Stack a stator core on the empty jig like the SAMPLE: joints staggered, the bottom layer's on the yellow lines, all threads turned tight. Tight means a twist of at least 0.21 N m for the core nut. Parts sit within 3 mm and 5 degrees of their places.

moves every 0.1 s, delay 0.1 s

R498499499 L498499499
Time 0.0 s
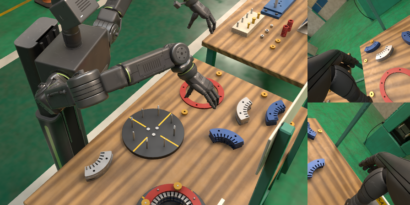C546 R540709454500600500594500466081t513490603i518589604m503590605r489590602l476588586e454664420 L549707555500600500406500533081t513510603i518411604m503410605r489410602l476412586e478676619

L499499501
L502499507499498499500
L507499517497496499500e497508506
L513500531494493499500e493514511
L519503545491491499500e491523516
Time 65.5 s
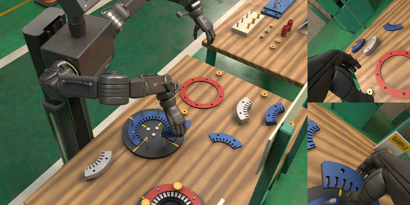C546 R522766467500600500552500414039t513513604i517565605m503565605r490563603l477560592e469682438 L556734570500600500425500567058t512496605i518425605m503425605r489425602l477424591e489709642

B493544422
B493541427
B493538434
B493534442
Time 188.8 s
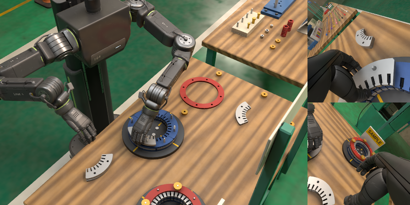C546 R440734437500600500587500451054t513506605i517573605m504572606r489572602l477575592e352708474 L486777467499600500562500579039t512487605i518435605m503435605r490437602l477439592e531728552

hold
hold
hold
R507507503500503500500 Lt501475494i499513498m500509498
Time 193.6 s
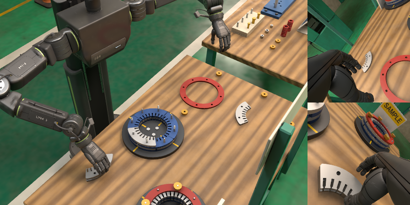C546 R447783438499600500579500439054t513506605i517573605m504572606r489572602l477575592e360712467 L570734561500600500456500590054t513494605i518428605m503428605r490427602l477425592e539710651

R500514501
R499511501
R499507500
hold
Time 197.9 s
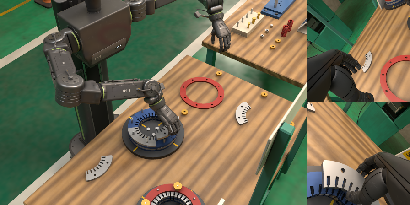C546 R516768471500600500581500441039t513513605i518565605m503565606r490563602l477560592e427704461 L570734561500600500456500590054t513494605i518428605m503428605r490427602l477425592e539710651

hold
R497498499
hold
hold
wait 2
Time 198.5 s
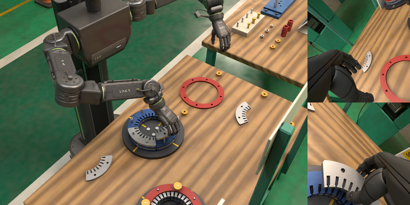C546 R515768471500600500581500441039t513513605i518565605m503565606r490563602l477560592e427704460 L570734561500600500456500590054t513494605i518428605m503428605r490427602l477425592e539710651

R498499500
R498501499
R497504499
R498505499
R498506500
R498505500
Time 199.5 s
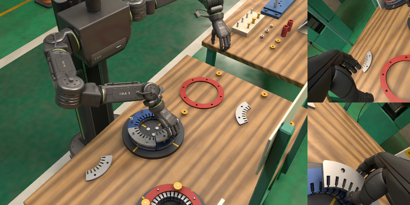C546 R515772471500600500581500441039t513513605i518565605m503565606r490563602l477560592e427706460 L571734561500600500456500590054t513494605i518428605m503428605r490427602l477425592e539710651

R499506500
R499505501
R499505501
R499505501e503501501
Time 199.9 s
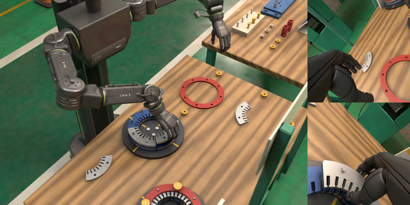C546 R515774471500600500581500441039t513513605i518565605m503565606r490563602l477560592e427707460 L571734561500600500456500590054t513494605i518428605m503428605r490427602l477425592e539710651

R498506500e503502501
R498506500e503502501
R498506500
R498505500
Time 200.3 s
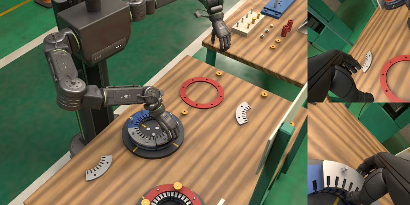C546 R515777471500600500581500441039t513513605i518565605m503565606r490563602l477560592e428708460 L570734561500600500456500590054t513494605i518428605m503428605r490427602l477425592e539710651

R498504500
hold
hold
hold
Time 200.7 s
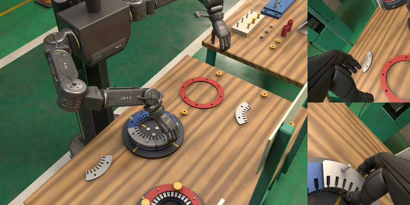C546 R515779471500600500581500441039t513513605i518565605m503565606r490563602l477560592e428709460 L570734561500600500456500590054t513494605i518428605m503428605r490427602l477425592e539710651

hold
R499499500t500514498i500492499m501495499r500498500 L501504495500497500500t500502500i500498500m500497500r500498500l500498499
Rt500499500i500499500m500499500r500499500 L506512487500494500500
Ri500501500m500501500r500501500l500501500 L514525474500487500500m500498500
R499498500t500499500i500502500m500502500r500502500l500502500 L522538461500480500500
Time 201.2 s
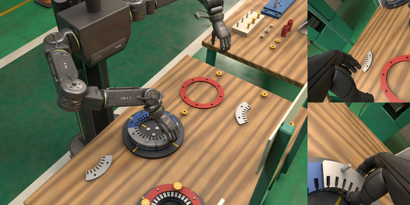C546 R515779471500600500581500441041t513512605i518565605m504565606r490563602l477560592e428709460 L571736559500600500453500588057t513496605i518426605m503426605r490426602l477426592e540710650

R498491500t500499500i500503500m500503500r500503500l500503500e501500501 L529547448500473500500e529505448
R498482500t500498500i500503500m500503500r500503500l500504500e498489500 L534553439500469500500
R496467499t500493500i500507500m500507500r500508500l500512500 L537554434500467499500
R492453497t500495500i500505500m500505500 L538554433500466498500
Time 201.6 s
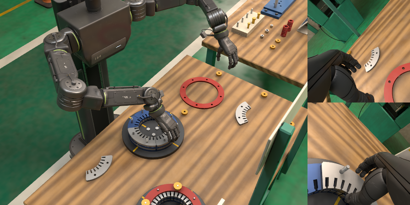C546 R515777471500600500581500441046t513509605i518568606m504568606r490566602l477563592e428709460 L580750545498600500432499574058t513496605i518426605m503425605r490425602l477426592e548712636

R480443492500499500500t500498500i500502500 L537555435500466498500
R466438486500498500500m500500499l501502499e457468493 L534555439500468498500
R447437477500497500500e437471492 L528554449499473498500
R433437471501497500500t500501500e422475495 L520551460499479498500
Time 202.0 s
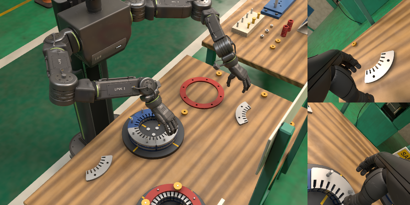C546 R511761468500600499581499442055t513505605i518572606m504573606r489573602l477574592e420700459 L593768524498600501410498544058t513496605i518426605m503425605r490425602l477426592e554718608

R423439467501496500500 L512542476499487498500
R419444466501496501500 L506531488500493498500
R418457465500496501500 L502518496
R418472465500496501500
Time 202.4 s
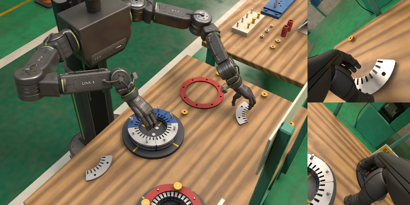C546 R489741458501600500583499445054t513506605i518572606m504572605r489573602l477575591e393693458 L598782514499600500404499527058t513496605i518426605m503425605r490425602l477426592e552725592

R418486465500496501500
R419494464
R422498466500497501500
R428500469500497501500
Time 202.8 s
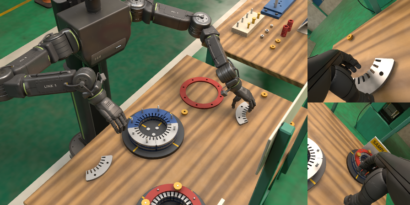C546 R463734447501600500586499448054t513506605i518572606m504572605r489573602l477575591e367701464 L598785513500600500404500526058t513496605i518426605m503425605r490425602l477426592e552726591

R443500476
R459500483500498501500
R477500490
hold
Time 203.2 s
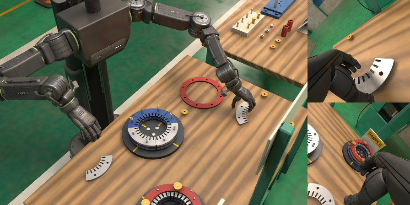C546 R444734439501600500587499451054t513506605i518572606m504572605r489573602l477575591e353709472 L598784513500600500404500526058t513496605i518426605m503425605r490425602l477426592e552726591

R496500499
hold
R499499502500500500500
hold
hold
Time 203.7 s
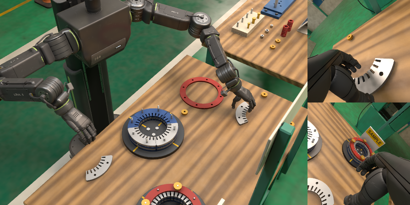C546 R440734437500600500587500451054t513506605i518572606m504572605r489573602l477575591e352710473 L598785513500600500404500526058t513496605i518426605m503425605r490425602l477426592e552726591

hold
R501499502
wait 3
R500499502
hold
hold
L500502501500503500500
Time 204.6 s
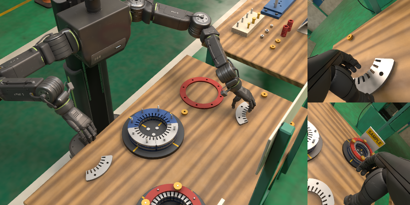C546 R440734437500600500587500451054t513506605i518572606m504572605r489573602l477575591e352710473 L598785513500600500404500526058t513496605i518426605m503425605r490425602l477426592e552726591

L500505501500505500500
L500510501500506500500
L500514501e498503500
L500513501499503500500
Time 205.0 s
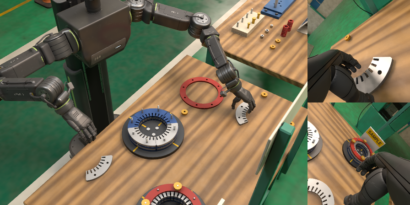C546 R440734437500600500587500451054t513506605i518572606m504572605r489573602l477575591e352709473 L598787513500600500405500531058t513496605i518426605m503425605r490425602l477426592e552727591

L500511501
hold
L499503501
hold
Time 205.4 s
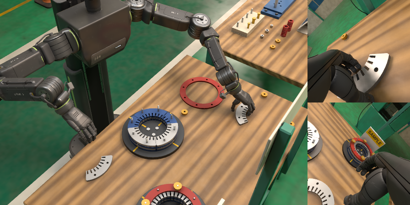C546 R440734437500600500587500451054t513506605i518572606m504572605r489573602l477575591e352709473 L599790513500600500405500533058t513496605i518426605m503425605r490425602l477426592e552728591

hold
hold
Lt500498500i500502500m500503500r500502500l499501500
Lt500495500i500505500m500505500r500505500l499503500
Lm500505500l500502499
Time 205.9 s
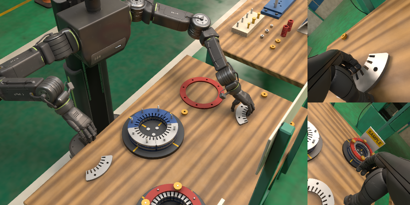C546 R440734437500600500587500451054t513506605i518572606m504572605r489573602l477575591e352709473 L598790513500600500405500533057t513496605i518426605m503426605r490425602l477427592e551728591

Lt500496500i500505500m500505500r500505500
Lt500496500i500505500m500505500r500499500
Lt500496500i500505500m500505500r500499500l499503500
Lt500496500i500505500m500502500l500505500
